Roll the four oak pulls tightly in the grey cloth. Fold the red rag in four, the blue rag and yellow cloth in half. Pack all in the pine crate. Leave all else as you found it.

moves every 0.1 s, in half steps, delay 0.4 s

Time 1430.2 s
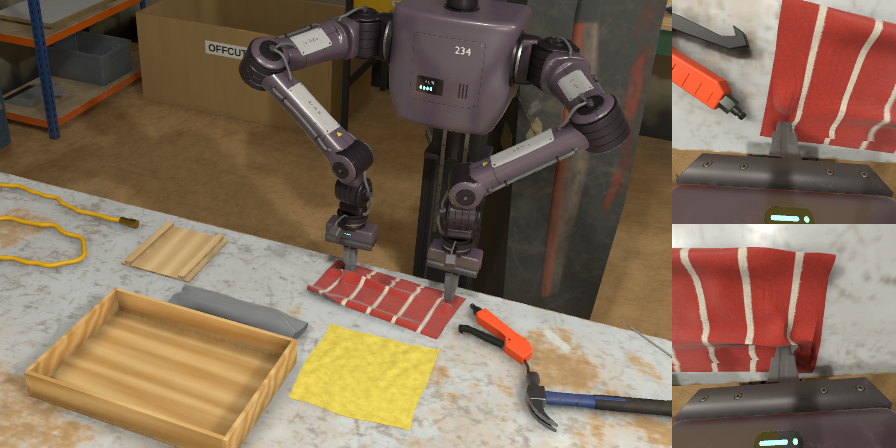C532 R518777646500600499407501536000e467663679 L573777623499600500407499537000e633663614

hold
R498502504
hold
hold
R498484504 L504486502
R498464504502500500540 L502466500500498498540
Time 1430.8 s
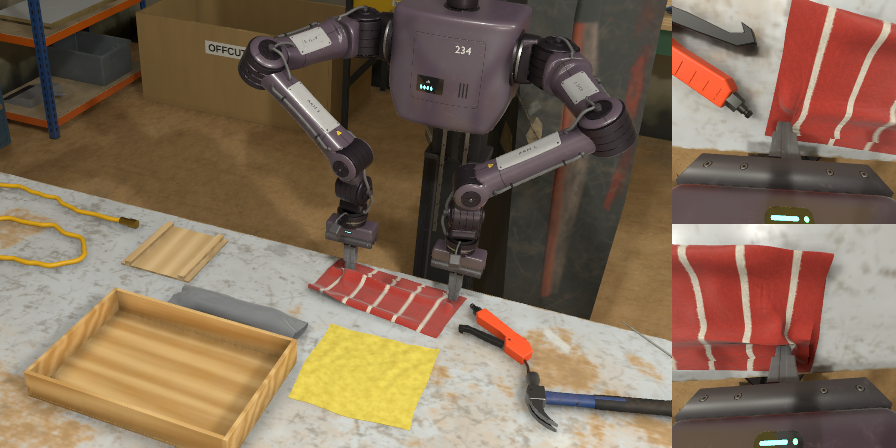C532 R518777648501600499407501537000e467663680 L575777623499600500407499537000e636665614

R504446502 L494448501
R509440505 L490438501
R511436505 L488436499
R510442503 L490442499
R506464501 L494464501
hold
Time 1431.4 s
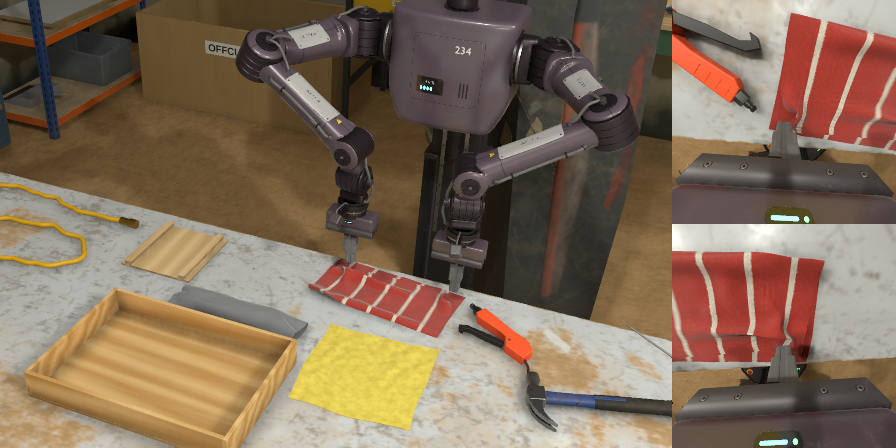C532 R518767648501600500407501537002e465658682 L574767623499600500407499536000e637660614

hold
L500500502
hold
hold
hold
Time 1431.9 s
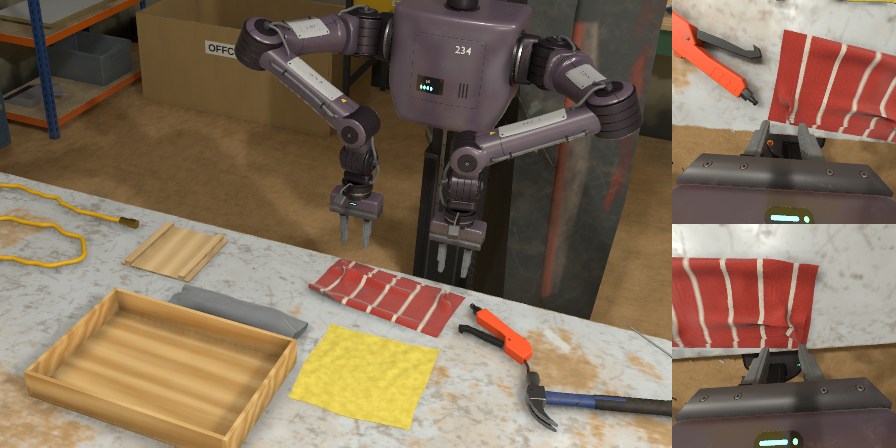C532 R520759648501600500407501537040e464654683 L572759622500600500407500536040e638656614

R502500468504502498504 L483502514496504502504
R503502435510504497500 L465506524492506503500e459500495
R503502421513506494500 L459510527488506503500
R503502421511506495500 L459510527488506503500
R503502425511506495500 L459510531491506505500
R506504427511506495500 L459508531491506505500
R519516435509506495500 L449514530491506505500
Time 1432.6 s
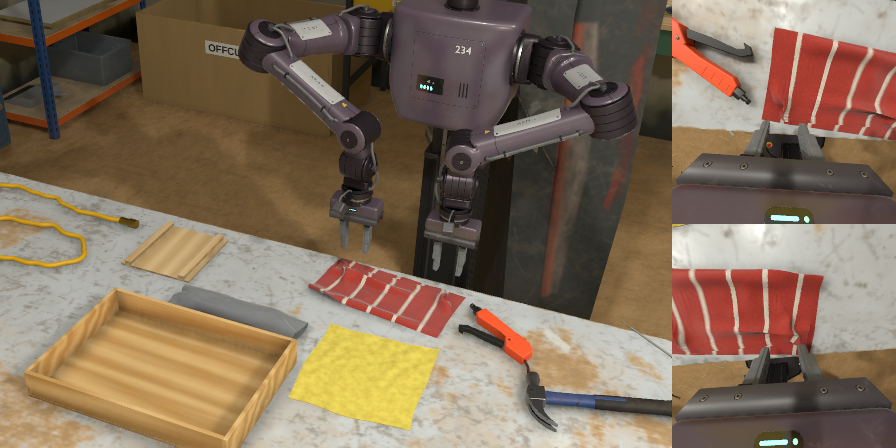C532 R520759641502600504408500538040e468654679 L568760625498600497408500538040e633656614

R532530444508506497500 L437522531490506503500
R536536448506506497500 L433526532490506503500
R535532452506506497500 L437524531493506505500
R523518471 L462514520e459510511
R509504493500502500500e523504491 L489504507498502502500
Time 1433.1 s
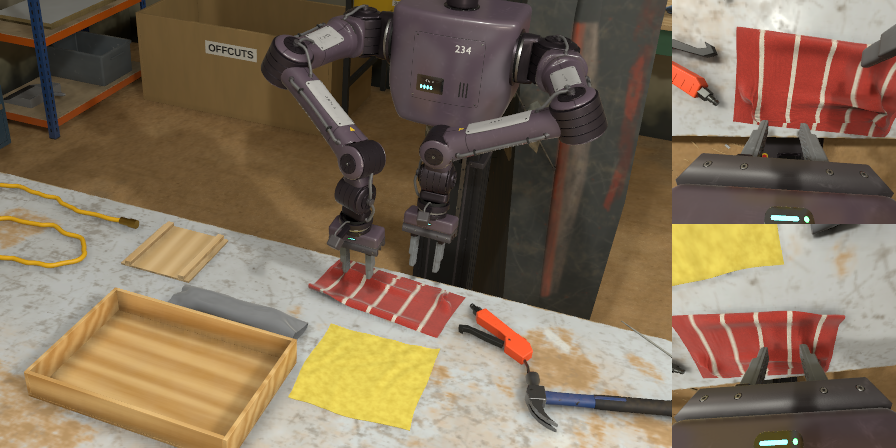C532 R522762620508598515410501543044e482659667 L556763632494599488410500544044e619660614

R500498502
hold
hold
hold
hold
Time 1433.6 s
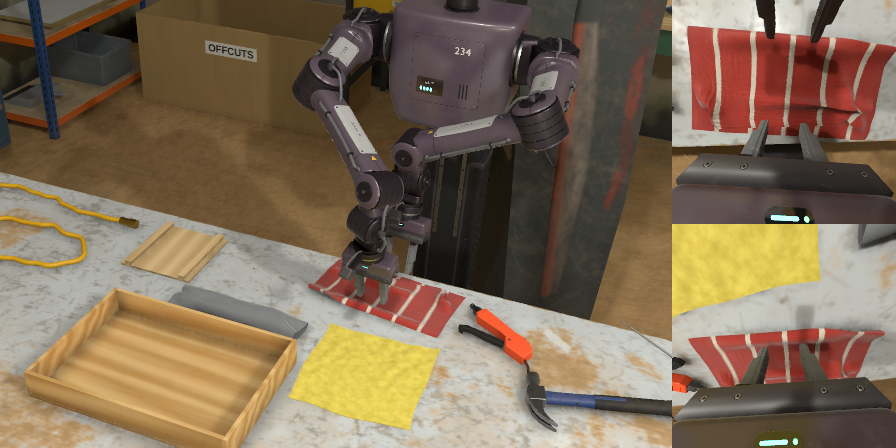C532 R529768610511597520412500547044e498665659 L544768638491598483412500547044e604664617

L502500502
hold
hold
hold
R500510504 L502512502
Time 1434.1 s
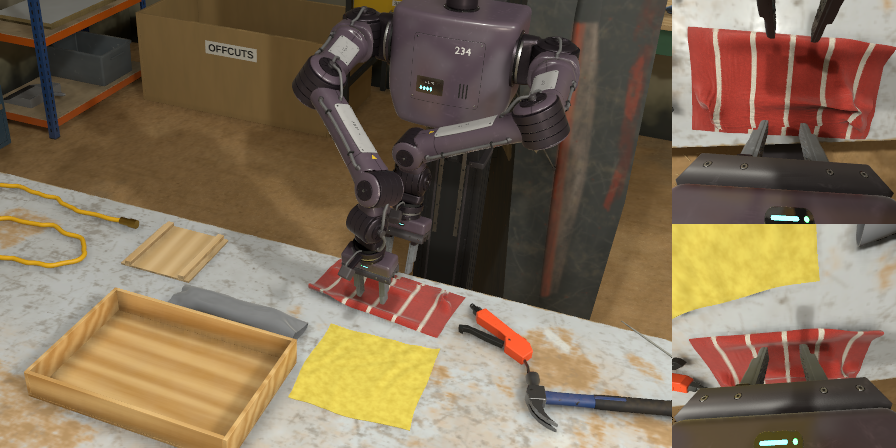C532 R529768610511598520412500547044e497665659 L544768638491598483412500547044e605664616

R500522504 L503526506
R502526504 L503530508
R502526502 L503528506
R502526504 L502526504
R500524504 L502522502
R500514504 L500512504
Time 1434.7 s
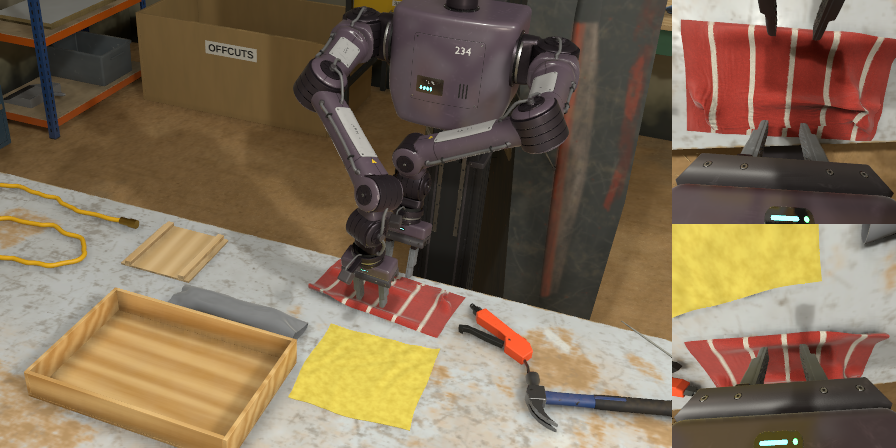C532 R529772611511597520412500547044e499668659 L544773639491598483412500547044e604667617

hold
hold
hold
R500502502500500500496 L500508502502500500496
hold
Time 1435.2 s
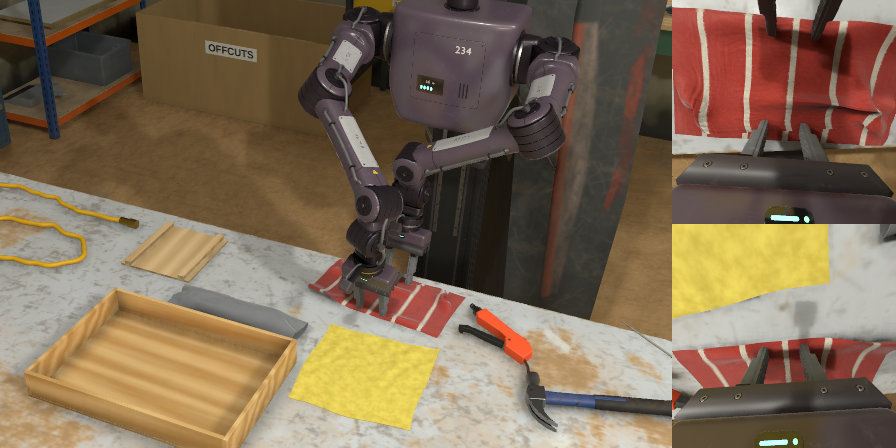C532 R529777611510598519412500547044e500671659 L544777639491598482412501547044e603669617

hold
hold
L502508502500500502496
hold
hold
R500502502500500500497
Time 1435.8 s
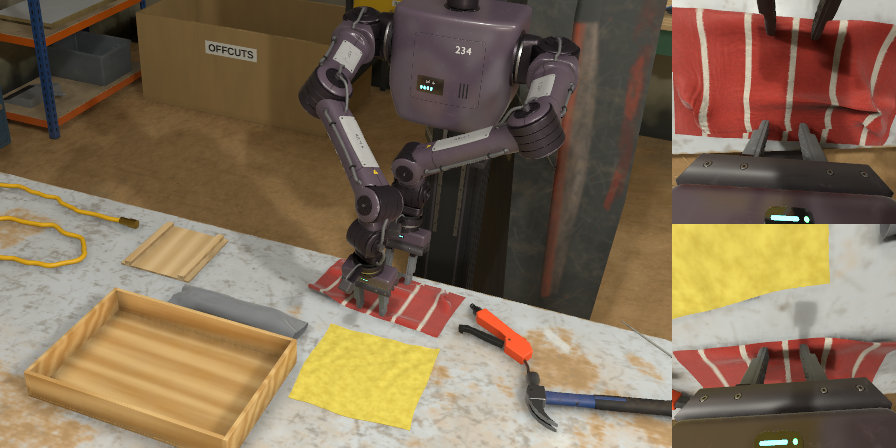C532 R529777611510598519412500547044e501671659 L544777639492598483412501548040e603669617

hold
hold
R500502504500500500496 L500508502500500500496
hold
R500502502500500500497
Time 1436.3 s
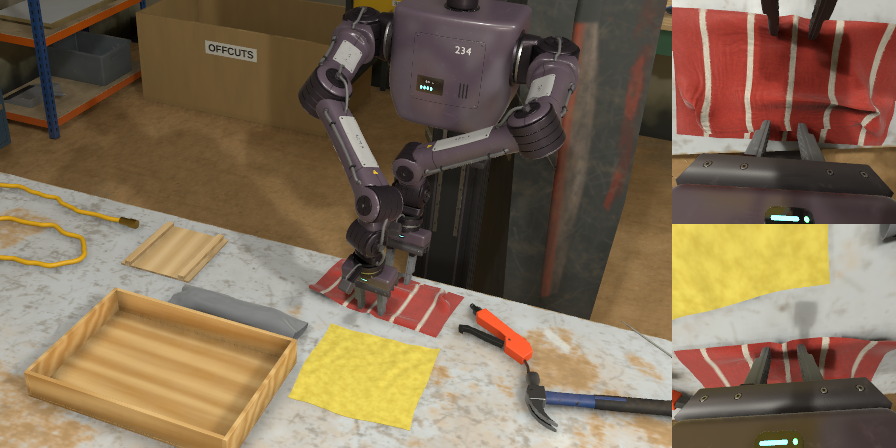C532 R529777611510598519412500547037e501671659 L544777639491598482412501548038e603669617

hold
hold
R500502504 L502508504502500500497
hold
hold
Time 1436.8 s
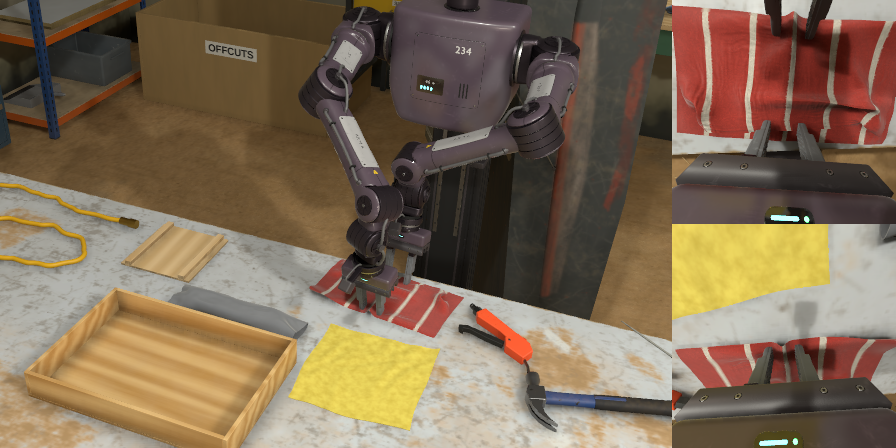C532 R529777610510598519412500547030e501671659 L544777639491598482412501548034e603669617

R500502504500500500496 L502508502500500502496
hold
L502508502502498500497
hold
L500508504
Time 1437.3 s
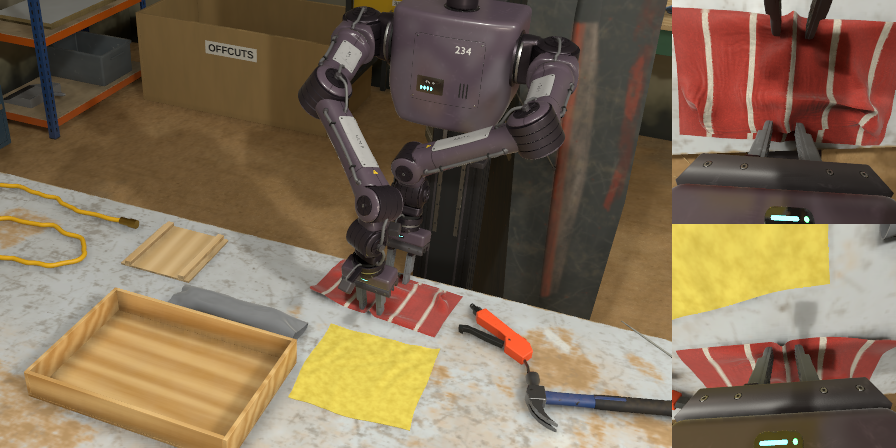C532 R529777611510598519412500547030e500671659 L544777639491598482412501548028e603669617

R500502502500500500497
hold
hold
R500502504500500500496 L500508504500500502496
hold
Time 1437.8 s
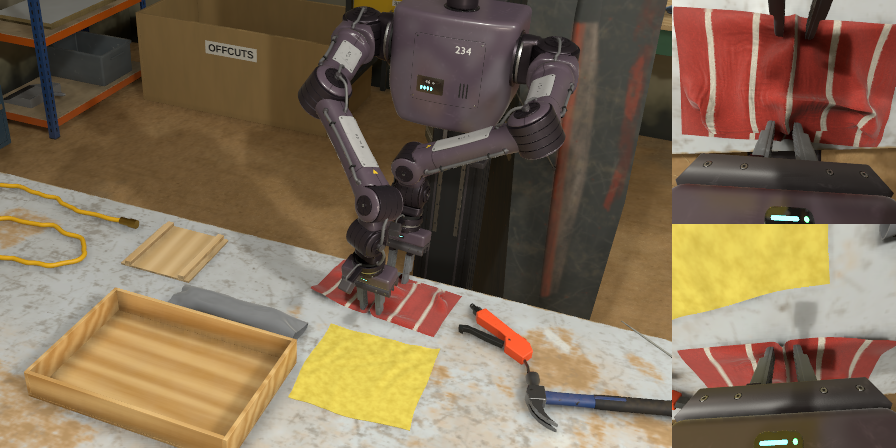C532 R529777611510598519412500547023e500671659 L544777639492598483412501547025e603669617

hold
hold
L500508504502500500497
hold
R500502504500500500496 L500508504502500502496
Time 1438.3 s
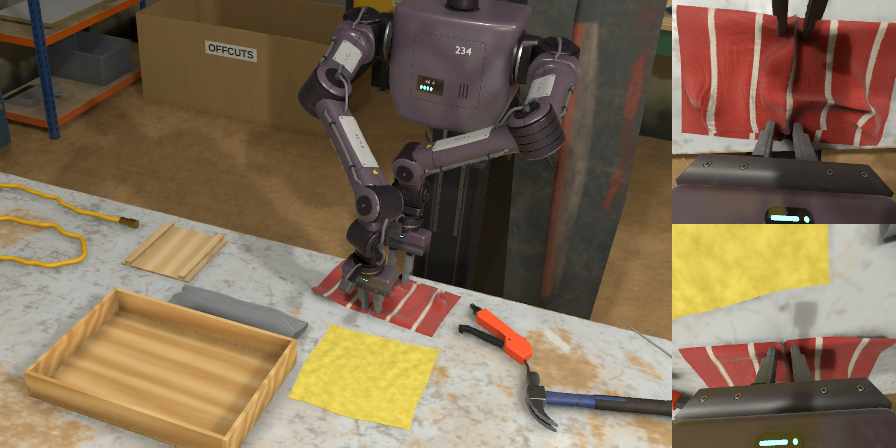C532 R529777611510598519412500547020e500671659 L544777639491598482412501547022e603669617

hold
L500508504500500500497
hold
R500502502500500500497
L502508504502500502500
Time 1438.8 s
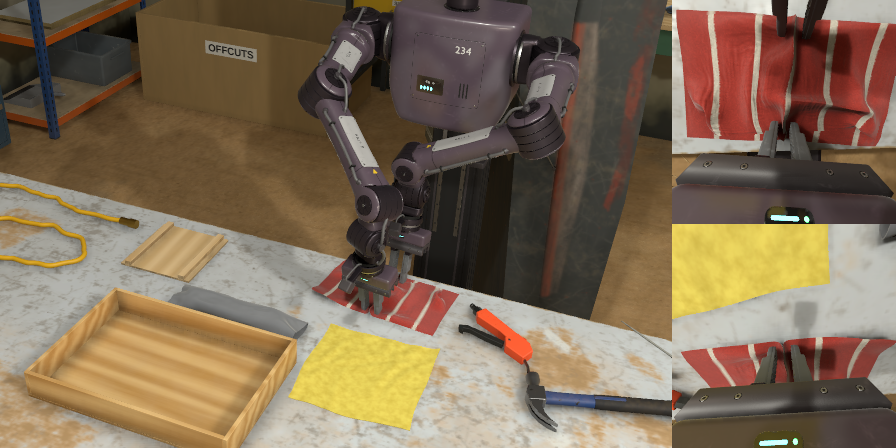C532 R529777611510598519412500547020e500671659 L544777639491598483412501547016e603669617

hold
R500502502500500500497 L502508504502500500496
R500502502500500500497
R500502504500500500497 L500508504500500500497
hold
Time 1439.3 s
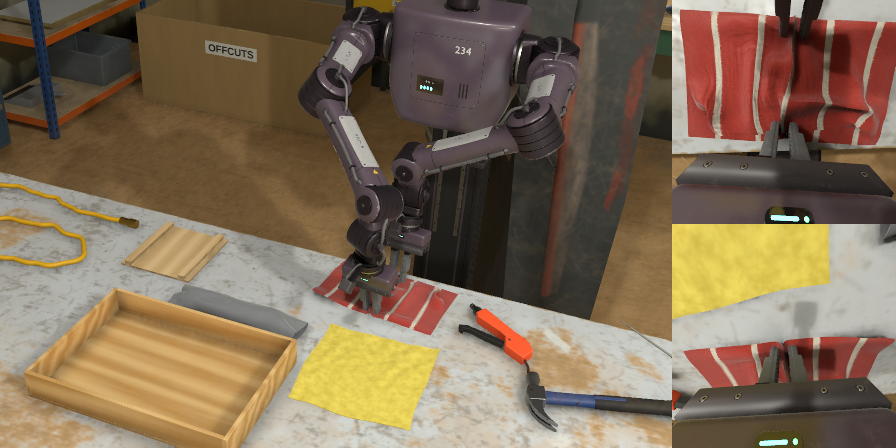C532 R529777611510598519412500547013e500671659 L544777639491598482412501547014e603669617

L502508502502500502497
hold
R500502502
hold
R498502502500500500497
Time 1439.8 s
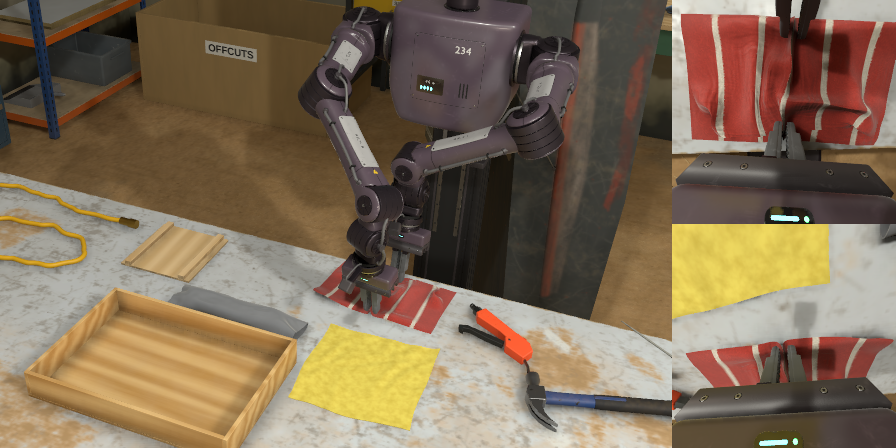C532 R529777611510598519412500547010e500671659 L544777639491598482412500547003e603669617

L502506502500500498506
hold
hold
hold
R500502502500500500506
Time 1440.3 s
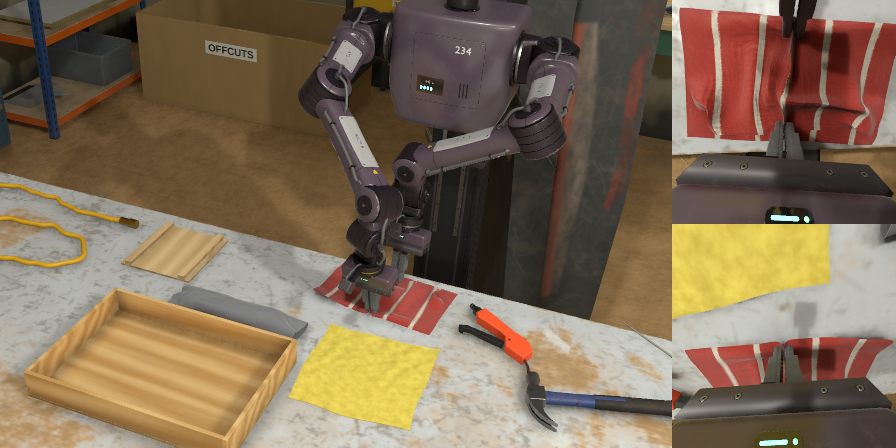C532 R529777611510598519412500547003e500671659 L544777639491598483412500547003e604669617

hold
hold
hold
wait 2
R498480502 L504484502
R498456502 L504460502
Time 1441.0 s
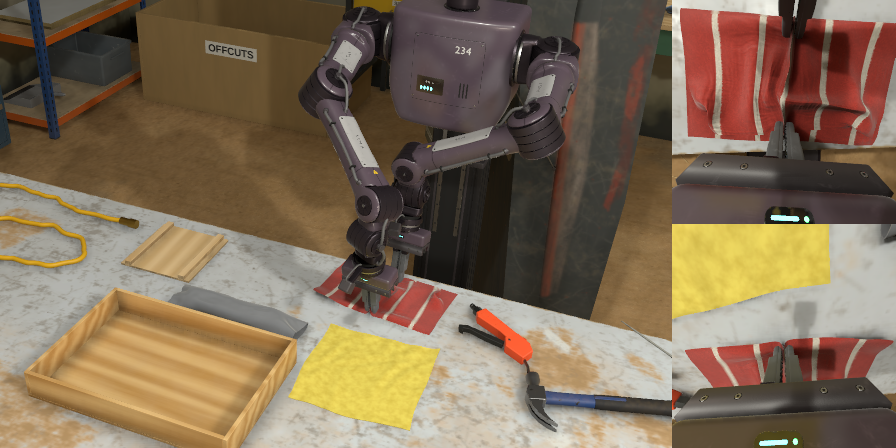C532 R529777611510598520412500547004e501671659 L544777639491598483412500547003e603669617

R500440498 L500440498
R500436498 L500434496
R500432496 L500434496
R498434496 L499436494e510456499
R497436494 L497436492
R497438494500504500500 L499436492500502500500
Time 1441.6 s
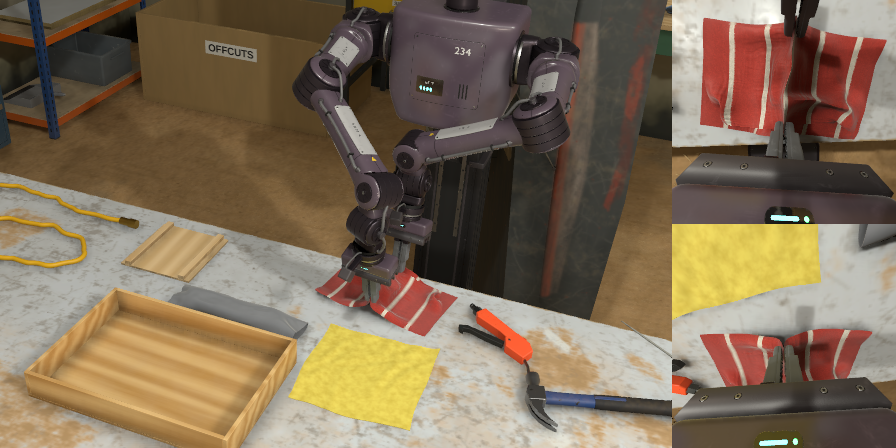C532 R529766610510598519412500547004e497664659 L544766638491598483412500547003e606663616

R491446491500516500500e504468502 L504446479500514500500
R483456488500528500500e496468504 L506458465500528500500
R478462484500534500500 L507462459500534500500
R478464482500536500500 L507462457500536500500
R478462482500536500500e494488505 L507462459500536500500
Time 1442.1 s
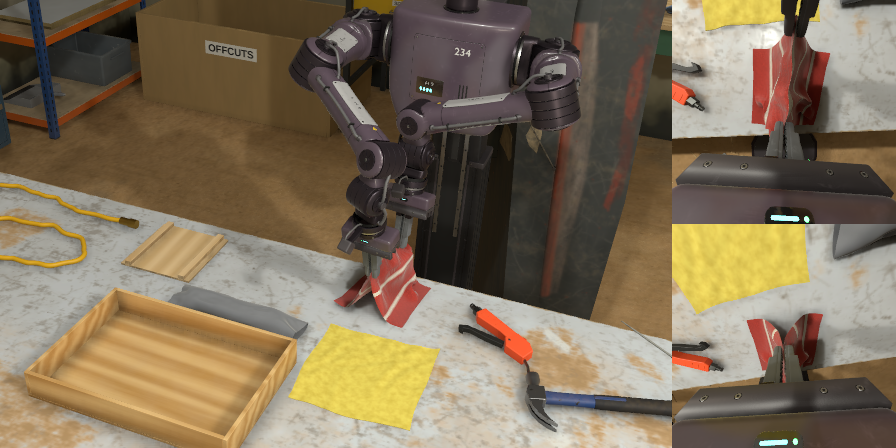C532 R528750608511598519413500549004e496656660 L544750636491598483413500549003e609654616

R480462486500532500500e498482504 L508464463500532500500
R487476495500520500500e502486502 L505478477500520500500
R496492500e506498497
hold
L500500502
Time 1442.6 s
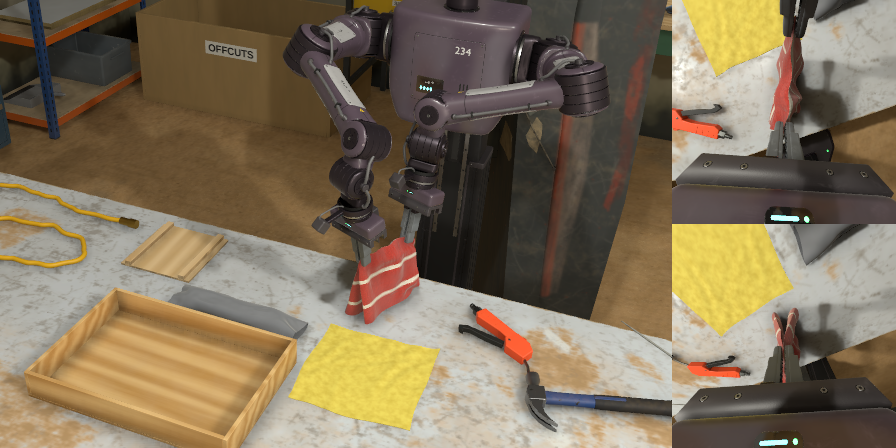C532 R522740602516598515433500574004e492650662 L546740624486598487433500574003e621646615

hold
hold
L500498504
R501500506 L501498506
hold
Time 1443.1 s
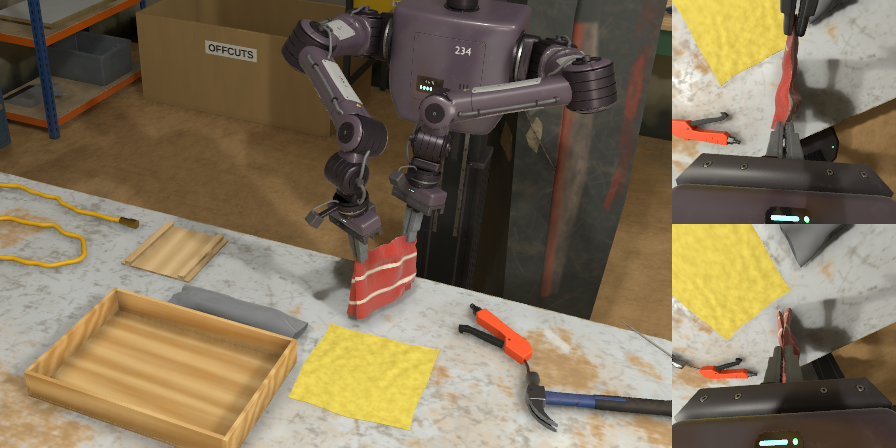C532 R521738602517598514437500578004e492647663 L546738621485598488437500578003e624644615

hold
R500498502
hold
hold
hold
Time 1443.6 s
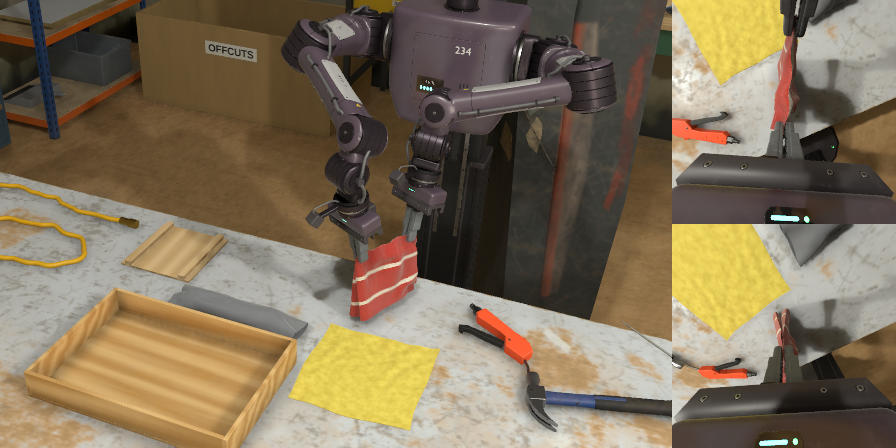C532 R521738602517598514437500578004e491648663 L546738622485598488437500578003e624644615

hold
hold
hold
hold
hold
